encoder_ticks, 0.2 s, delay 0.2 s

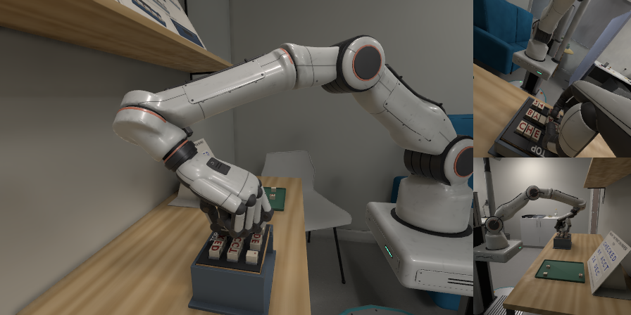R joints -28 47 61 -48 147 152, 523 256 111, -6 -17 -98, -100 1 6, 4, tips 25 48 154, 25 83 157, 9 64 89, -15 61 79, -31 60 72. Torso joints 440. Base. Camera 418 679 379, 24 -94 -24, -97 -24 -3
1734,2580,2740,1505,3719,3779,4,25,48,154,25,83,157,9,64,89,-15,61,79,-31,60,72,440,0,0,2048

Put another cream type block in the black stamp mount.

1733,2585,2743,1516,3702,3792,0,26,57,150,26,76,154,9,64,89,-15,61,79,-31,60,73,440,0,0,2048
